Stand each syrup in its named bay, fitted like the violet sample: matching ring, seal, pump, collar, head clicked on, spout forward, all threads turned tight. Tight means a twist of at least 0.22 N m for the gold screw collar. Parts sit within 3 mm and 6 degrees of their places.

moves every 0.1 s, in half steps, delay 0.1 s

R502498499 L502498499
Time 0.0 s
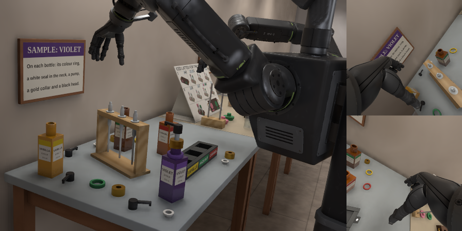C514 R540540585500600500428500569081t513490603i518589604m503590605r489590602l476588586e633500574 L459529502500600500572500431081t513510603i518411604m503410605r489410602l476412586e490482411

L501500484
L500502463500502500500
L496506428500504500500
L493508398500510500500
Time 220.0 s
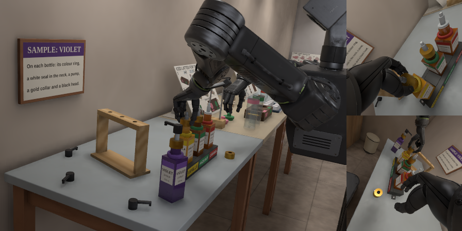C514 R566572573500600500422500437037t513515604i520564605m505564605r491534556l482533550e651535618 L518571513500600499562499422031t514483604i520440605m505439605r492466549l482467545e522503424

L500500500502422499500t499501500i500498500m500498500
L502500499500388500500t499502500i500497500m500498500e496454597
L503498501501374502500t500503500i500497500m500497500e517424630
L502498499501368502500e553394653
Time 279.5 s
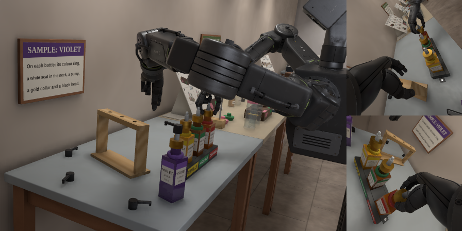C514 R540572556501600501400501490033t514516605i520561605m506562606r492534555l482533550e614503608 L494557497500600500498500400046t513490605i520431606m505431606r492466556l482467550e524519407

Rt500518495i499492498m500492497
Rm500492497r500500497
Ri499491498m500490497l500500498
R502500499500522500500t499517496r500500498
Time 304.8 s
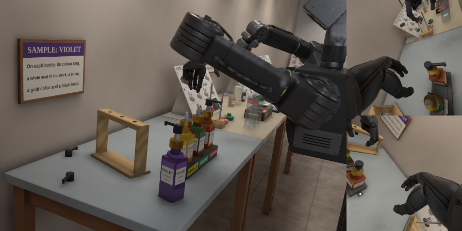C514 R557543594500600500402500519046t512510604i520569605m505569605r491533555l482533550e649517615 L523551544500600500531500405035t513485604i520437605m505437605r492466556l482467550e515508448

L389526416498478501500e496536423
L389526416500478500500e501532425
L389528416500478500500
L390526418500478500500
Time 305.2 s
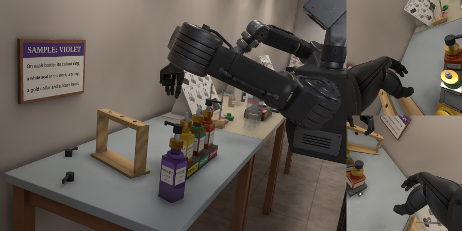C514 R558543594500600500402500520046t512510604i520569605m505569605r491533555l482533550e649517615 L504556531500600500543500410035t513485604i520437605m505437605r492466556l482467550e514514434

L390526418498478501500
L390526418499480503500
L390528418499480503500
L390528418501478502500e507524466
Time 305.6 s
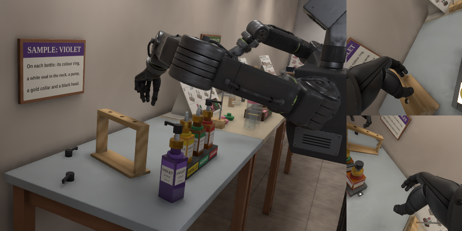C514 R557543594500600500402500520046t512510604i520569605m505569605r491533555l482533550e649517615 L486560517500600500553500415035t513485604i520437605m505437605r492466556l482467550e515519424

L390528418500478500500e506518475
L387526417500478500500
L388526419500478500500
L390528418499478503500
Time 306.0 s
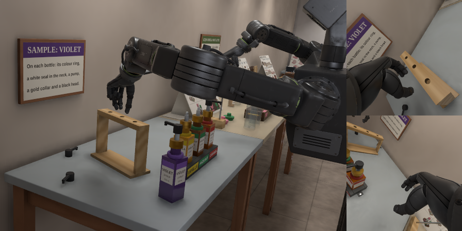C514 R557543594500600500402500520046t512510604i520569605m505569605r491533555l482533550e649517615 L467565504501600500563500422035t513485604i520437605m505437605r492466556l482467550e516523419

L393536421499478503500
L398546424499478503500
L408568433501478502500e487532517
L423590445501480502500e490532519
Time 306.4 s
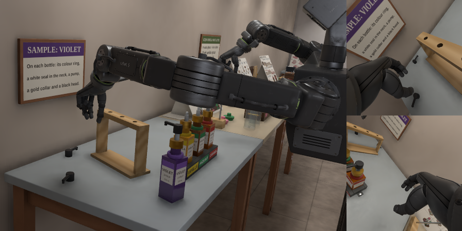C514 R557543593500600500402500520046t512510604i520569605m505569605r491533555l482533550e649517615 L449571491501600500572499431035t513485604i520437605m505437605r492466556l482467550e515528419

L448610461501482502500e488540519
L468620475499484503500
L485614488
L497598497
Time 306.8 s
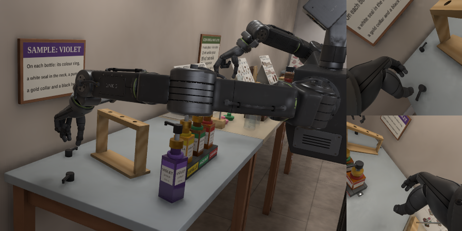C514 R557543593500600500402500520046t512510604i520569605m505569605r491533555l482533550e649517615 L438588483501600500579499439035t513485604i520437605m505437605r492466556l482467550e514534421

L503572501501498502500
L503548501
L503526501
hold
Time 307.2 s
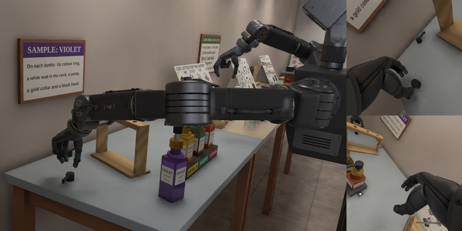C514 R557543593500600500402500520046t512510604i520569605m505569605r491533555l482533550e649517615 L437601482500600500581500441035t513485604i520437605m505437605r492466556l482467550e513540423

hold
hold
L502498499
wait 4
L504498501
hold
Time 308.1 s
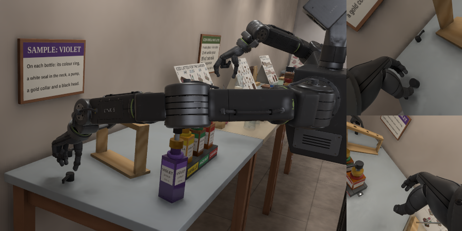C514 R557543593500600500402500520046t512510604i520569605m505569605r491533555l482533550e649517615 L437603482500600500581500441035t513485604i520437605m505437605r492466556l482467550e513541423

L503498501
hold
hold
hold
L502518499
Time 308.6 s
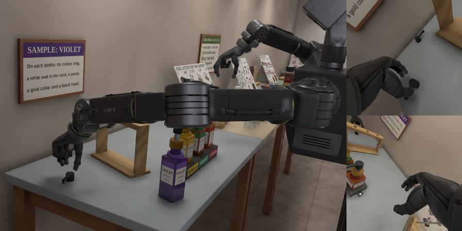C514 R557543593500600500402500520046t512510604i520569605m505569605r491533555l482533550e649517615 L437603483500600500581500441035t513485604i520437605m505437605r492466556l482467550e513541423

L503536501
L503544501
L503536501t500497500i500502500m500502500
L502524499t500492500i500508500m500507500
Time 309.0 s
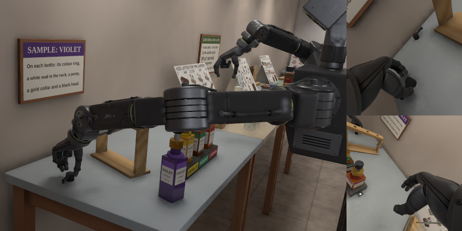C514 R557543593500600500402500520046t512510604i520569605m505569605r491533555l482533550e649517615 L437608483500600500581500441035t513485604i520437605m505437605r492466556l482467550e512543424

L501512497t500489500i500511500m500511500
L502506499500498500500t500489500i500511500m500511500
L502502499t500497500i500502500m500501500r500500499
Lt501488496i499505498m499503498r500500498l500500499
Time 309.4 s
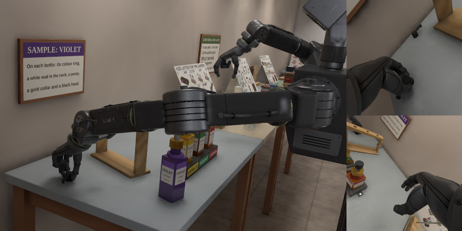C514 R557542593500600500402500520046t512510604i520569605m505569605r491533555l482533550e649517615 L437611483500600500581500441019t512477605i520446606m506446605r492466556l482467550e512544425

Lt503477491i498509496m499508496r500500497l500500498
Lt503475489i498512495m499510495
Lt503475490i498515495m500513495r500500498l501500498
L502488499r500500498l501499498
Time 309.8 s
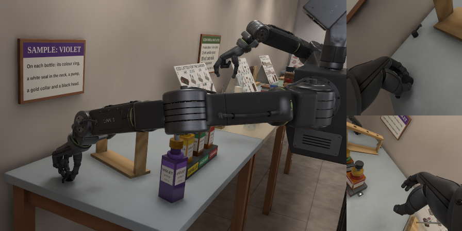C514 R557543593500600500402500520046t512510604i520569605m505569605r491533555l482533550e649517615 L437611483500600500581500442016t513474603i520445605m504446604r492466553l482467548e512544425

L502466499r500500498e499480498
L502434499500498500500r500500498l500500498e503462490
L504400501500492500500
L512378504500482500500r500500498l500500498
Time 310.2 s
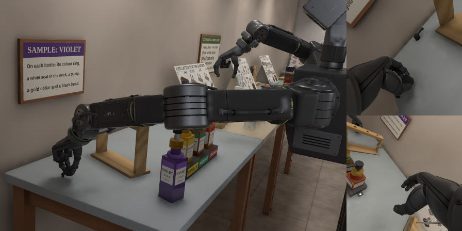C514 R557543593500600500402500520046t512510604i520569605m505569605r491533555l482533550e649517615 L437605483500600500582500442016t512475604i521446605m505446605r492466551l482466546e512542425

L526368512500472500500
L544374522500466500500
L566386536500460500500t504475490r499499499l500499499
L585404546500458500500e510440499
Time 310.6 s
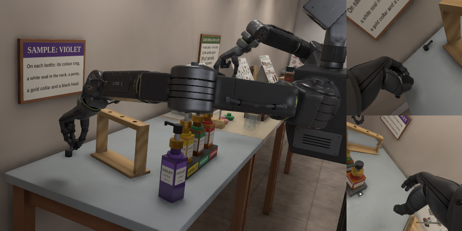C514 R557543593500600500402500520046t512510604i520569605m505569605r491533555l482533550e649517615 L442584486500600500589500455016t512475604i521446605m505446605r492466549l482466544e514532421

L601424555500456500500
L611442560500456500500r500499499l500499499
L618452564500456500500e501442538
L621456565499456498500e503424556
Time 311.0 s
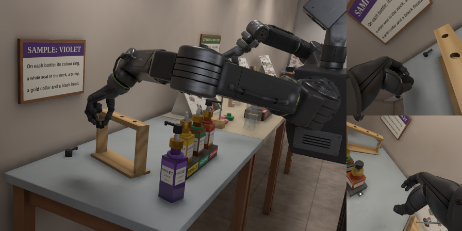C514 R557543593500600500402500520046t512510604i520569605m505569605r491533555l482533550e649517615 L458572495500600501598501479016t513475604i521446605m505447605r491465548l482465543e516523421

L621458565497456499500e510404575
L621460565497456499500e520390593
L621460565497456499500e535382604
L620458563497456499500e552380615
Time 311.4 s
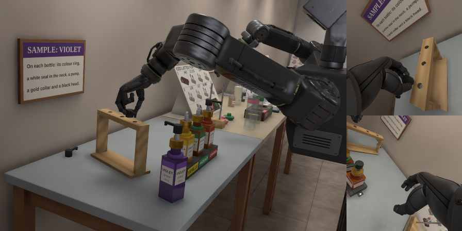C514 R557543594500600500402500520046t512510604i520569605m505569605r491533555l482533550e649517615 L478565506499600501600501504016t513475604i521446605m505447605r492465547l482464543e517509431

L620458561497456499500e567384623
L620458561499456498500e584390627
L622460562499454498500e601400627
L622460562500454500500e615414627
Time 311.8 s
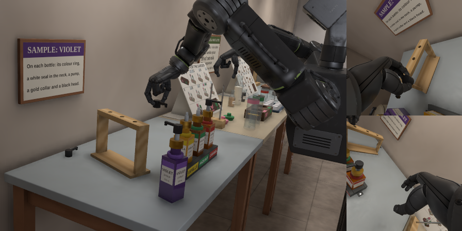C514 R557543594500600500402500520046t512510604i520569605m505569605r491533555l482533550e649516615 L497558517500600500596500528016t513475604i521446605m505447605r492465547l482464543e527489450

L620462563500456500500e615436618
L618468564500460500500e606456606
L615480561499468498500e598474597
L599500552499478498500e578490581
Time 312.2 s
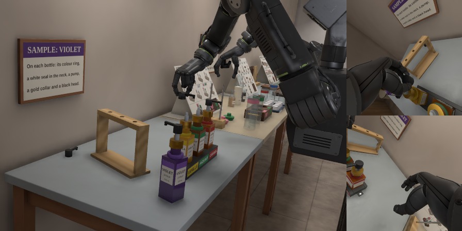C514 R558543594500600500402500520046t512510604i520569605m505569605r491533555l482533550e649516615 L516552528499600500586501551016t513475604i521446605m505447605r492465547l482464543e545477469

L575524539499486498500e541506562
L547538524e507518544
L523540511e489520527
L510530503i496515495r500499499e484516514
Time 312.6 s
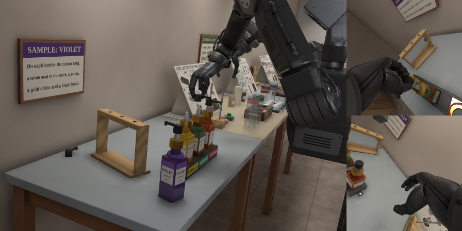C514 R558543594500600500402500520046t512510604i520569605m505569605r491533555l482533550e649516615 L528556534499600499582501558016t513475604i521446605m505447605r492465547l482464543e554476481

hold
hold
hold
hold
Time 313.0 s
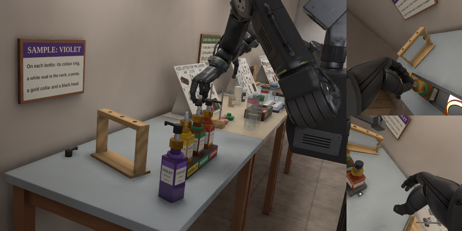C514 R558543594500600500402500520046t512510604i520569605m505569605r491533555l482533550e649516615 L529559535500600499582501558016t513475604i519446606m505447605r492464547l482464543e552478483

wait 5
L501500496
hold
hold
hold
hold
L503502497502506499500
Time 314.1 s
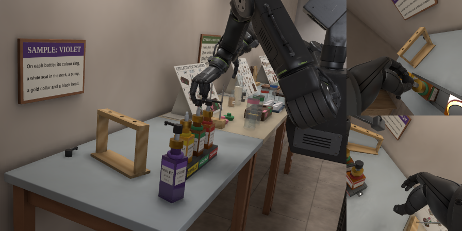C514 R558543594500600500402500520046t512510604i520569605m505569605r491533555l482533550e649516615 L529559535500600499582501558016t513475604i519446606m505447605r492464547l482464543e552478482

L503504497502512499500e487504492
L503506497
L503506497e479510495
L501506497e480510499
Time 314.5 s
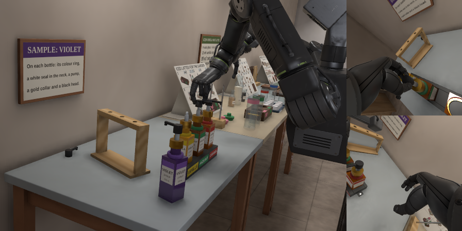C514 R558543594500600500402500520046t512510604i520569605m505569605r491533555l482533550e649516615 L529560535500600500584500554016t513475604i519446606m505447605r492464547l482464543e551478481

L501508497
L501508497t502475490m500511495
L501512497
L501514497
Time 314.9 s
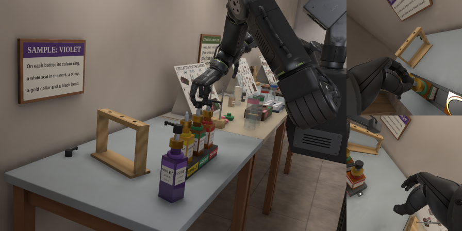C514 R558543594500600500402500520046t512510604i520569605m505569605r491533555l482533550e649516615 L529561535500600500585500553016t513475604i519446606m506447605r492464547l482464543e548480481

L501516496e487512505
L501518496
L501520497
L499498498
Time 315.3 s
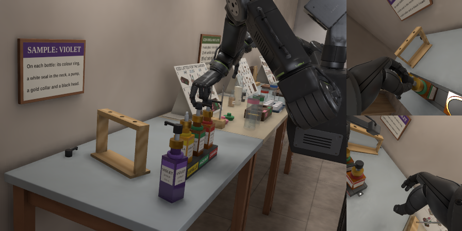C514 R558543594500600500402500520046t512510604i520569605m505569605r491533555l482533550e649516615 L529562535500600500585500553016t513475604i519446605m506447604r492464547l482464543e547481481

hold
hold
Lt501474489m499511495
hold
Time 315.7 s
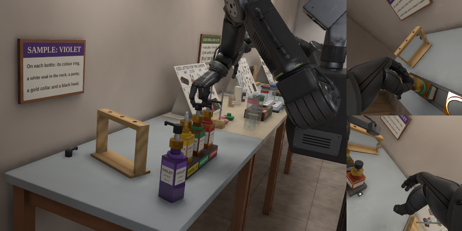C514 R557543594500600500402500520046t512510604i520569605m505569605r491533555l482533550e649516615 L529562535500600500585500553016t513475604i519446606m506447605r492464547l482464543e547481481

hold
L503498497
L503500497t501481493i499511496m500509496
Lt500493498i500504499m500503499
Lt500501500i500499500m500499500
L501500496t500501500i499499500m500499500
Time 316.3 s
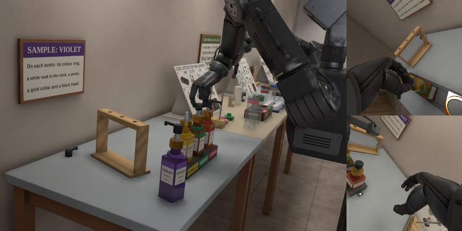C514 R558543594500600500402500520046t512510604i520569605m505569605r491533555l482533550e649516615 L529562535500600500585500553018t513476604i520446606m505446605r492464547l482464543e547481482

Lt500501500i499498500m500498500
Lt500502500i499498500m500498500
Lt499504500i500496500m500496500r500501501l500501501
Ll500502504
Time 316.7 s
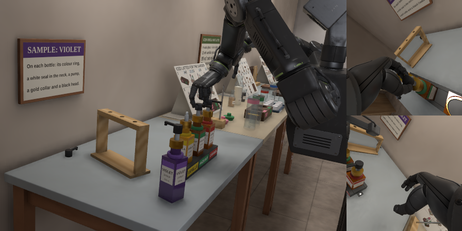C514 R558543594500600500402500520046t512510604i520569605m505569605r491533555l482533550e649516615 L529562535500600500585500553023t513479604i519443606m505444605r492464547l482464543e547481481

Lt500502500r500500504l500501503
Lm500499500r500501503l501501504
L501496497t500502500i501498499m500497500r500501506l500500503e507496502
L501478497t500503500m500496500l500500501e518486496
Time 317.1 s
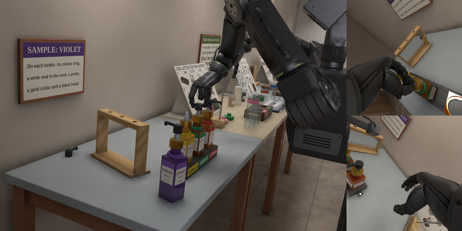C514 R558543594500600500402500520046t512510604i520569605m505569605r491533555l482533550e649516615 L529563535500600500585500553028t512481604i519440606m505441605r492465551l482466547e547481481

L501458497502502499500m500497500r500500504l500500501e527476486
L497450492506510500500i500499500l500500501e516474469
L493456487508522499500r500500501e509472454
L489470483515534499500e497476439
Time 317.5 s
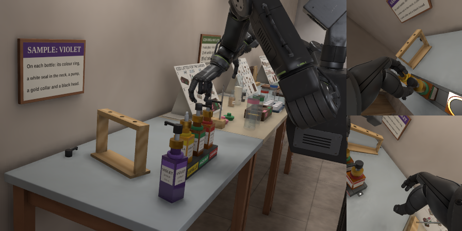C514 R558543594500600500402500520046t512510604i520569605m505569605r491533555l482533550e649516615 L529557535500600502586499551034t512484604i520438605m506437605r492466555l482466549e550478479

L489482481517544500500l501501501
L489490481519548500500e469492420
L489492481521550499500e447508411
L488494479521550499500e444516408
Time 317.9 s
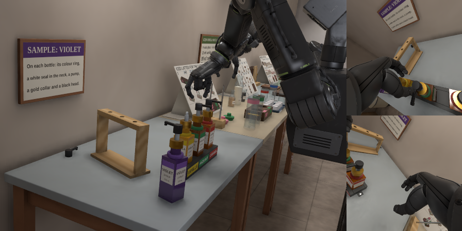C514 R558543594500600500402500519046t512510604i520569605m505569605r491533555l482533550e649516615 L527554532502599511596495528034t512484604i520438605m505437605r492466555l482467550e548474468

L486496479521550499500
L486496479521550499500e449528406
L486496479521550499500e440546403
L486496479522550501500e442554402
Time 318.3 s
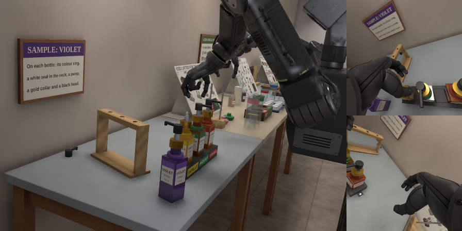C514 R558543594500600500402500519046t512510604i520569605m505569605r491533555l482533550e649517615 L525553530507597521600493498034t512484604i520438605m505437605r492466555l482467550e539477452

L484498480523550500500
L484498480523548498500
L486498479521550499500
L486498479521550499500
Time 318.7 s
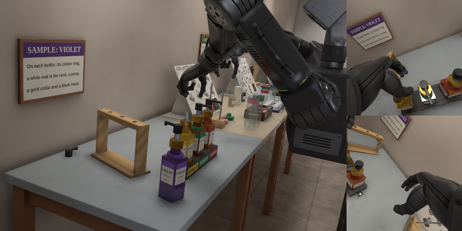C514 R557543594500600500402500519046t512510604i520569605m505569605r491533555l482533550e649517615 L522553527515594530595494469034t512484604i520438605m505437605r492466555l482467550e531486436

L484498480521548499500
L484498478517540500500
L484498480513528500500e493540451
L489496487508516499500
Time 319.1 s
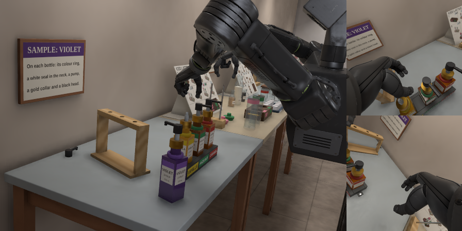C514 R557543594500600500402500519046t512510604i520569605m505569605r491533555l482533550e649517615 L520552524524591535584499445034t512484604i520438605m505437605r492466555l482467550e527497422

L495498493
hold
hold
hold
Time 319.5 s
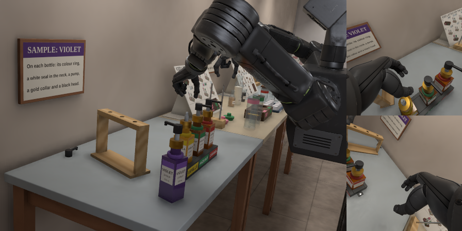C514 R557543594500600500402500520046t512510604i520569605m505569605r491533555l482533550e649517615 L519552523526590536581500441034t512484604i520438605m505437605r492466555l482467550e527500419

B501501500
B506507500
B515519500
B524530500
B529536500
